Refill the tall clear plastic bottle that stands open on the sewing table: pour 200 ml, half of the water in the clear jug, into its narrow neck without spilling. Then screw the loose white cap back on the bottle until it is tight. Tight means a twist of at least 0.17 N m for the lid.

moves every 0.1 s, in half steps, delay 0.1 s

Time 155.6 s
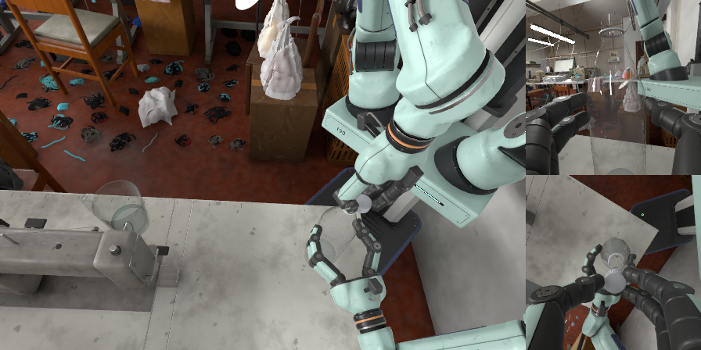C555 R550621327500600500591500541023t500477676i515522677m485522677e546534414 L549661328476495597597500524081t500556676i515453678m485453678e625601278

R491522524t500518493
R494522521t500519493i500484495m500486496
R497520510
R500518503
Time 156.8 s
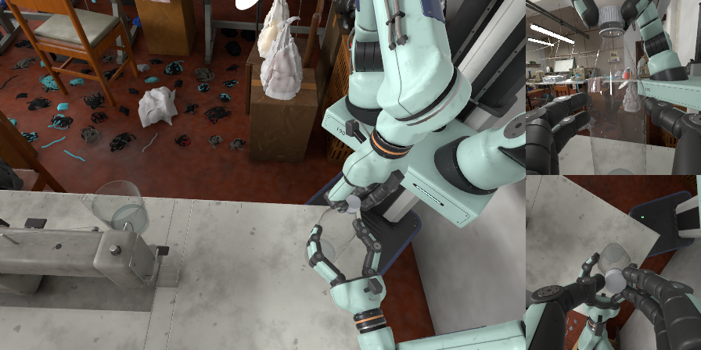C555 R549629330500600500591500541022t500477676i515522678m485522678e545535415 L549661328476495597597500524080t500557676i515454678m485454678e625601278

hold
R499500502500518500500
R500500503500538500500e514492501
R500502503499560502500
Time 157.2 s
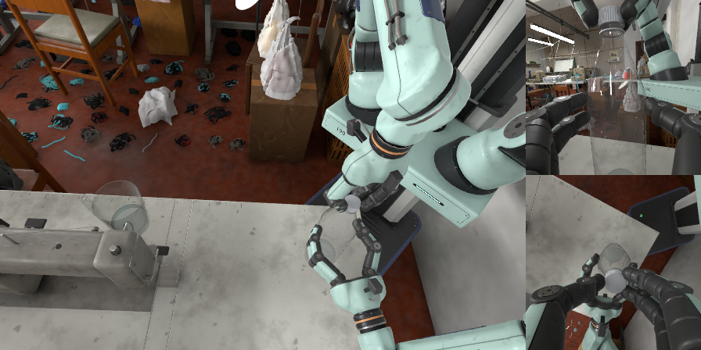C555 R549629330500600501596500529022t500477676i515522678m485522678e546534415 L549661328476495597597500524080t500557676i515454678m485454678e625601278

R502502501499576502500
R500502503500586500500
R500502503500586500500
R503502503500586500500
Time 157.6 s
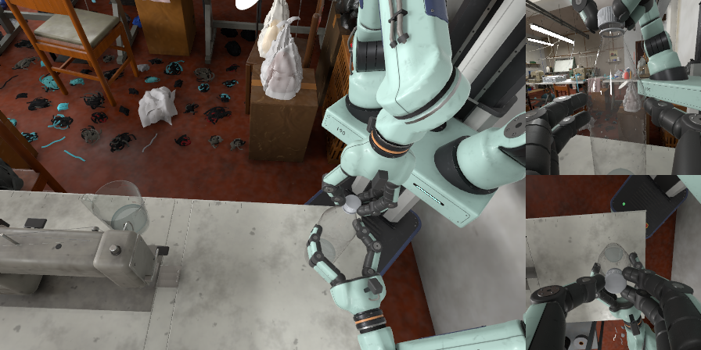C555 R549629330500600500596500470022t500477676i515522677m485522678e549533415 L549661328476495597597500524080t500557676i515454678m485454678e625601278

R503500503500586500500
R502500501500586500500
R502502501500586500500
R503502500500586500500
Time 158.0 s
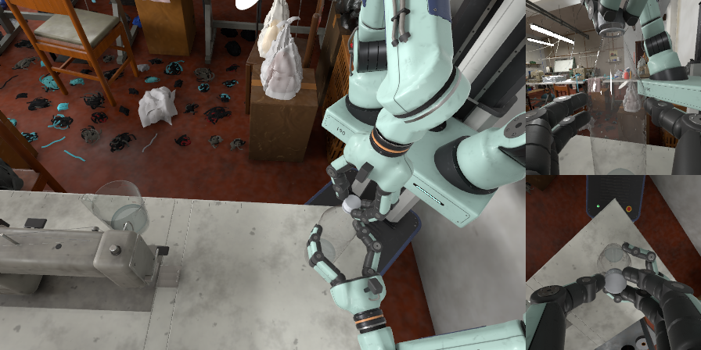C555 R550629331500600500559500420022t500477676i515522677m485522678e553531415 L549661328476495597597500524080t500557676i515454678m485454678e625601278

R503502500500586500500
R503502500500586500500
R504500501500586500500
R503500500500586500500
